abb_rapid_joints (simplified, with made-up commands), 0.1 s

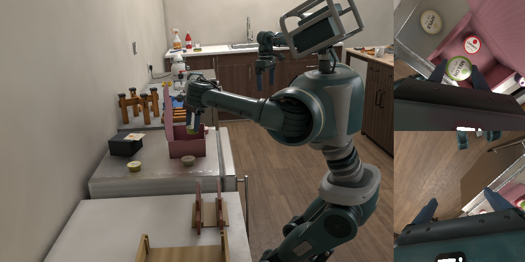R joints 136 54 -107 117 -58 97 -120, 353 -221 298, 0 0 -100, 0 100 0, 110. L joints 102 14 -101 69 -84 93 123, 553 85 166, 6 17 -98, 93 -37 -1, 56. Torso joints 347. Base. Camera -329 1169 671, 58 -73 -35, -80 -60 -7
T_ROB_R: MoveAbsJ [135.6,54.4,-107.1,116.6,-57.9,97.2,-119.7], v10, fine, tool0;
T_ROB_R: g_MoveTo 110.0;
T_ROB_L: MoveAbsJ [102.2,13.5,-100.9,69.3,-84.4,92.6,122.5], v10, fine, tool0;
T_ROB_L: g_MoveTo 55.9;
Set_torso [346.8];
Set_base [0.0,0.0,0.0];

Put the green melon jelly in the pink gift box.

T_ROB_L: MoveAbsJ [99.3,13.5,-102.2,70.2,-86.2,89.7,123.7], v200, fine, tool0;
T_ROB_L: g_MoveTo 54.0;
Set_base [0.0,-0.1,0.0];
